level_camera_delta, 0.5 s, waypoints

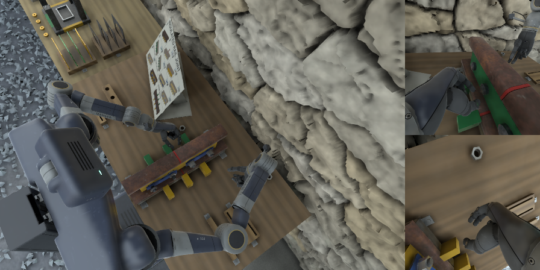R 217 1203 338, -73 63 25, 51 76 -40, 37, tips 15 21 124, 24 73 125, 6 73 125, -10 40 66, -22 39 59. L -47 1192 469, 39 71 -59, -83 0 -55, 9, tips 15 -30 124, 15 -65 126, 6 -43 74, -10 -40 66, -21 -39 60. Base. Camera 1286, 6 91 40, 100 -7 0

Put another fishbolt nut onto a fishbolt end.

R570515503508459454501t500500500i500500500m500500500r500500500l500500499 L500500500500500500499t500500501i500500500m500500500r500500500l500501499 B500500500
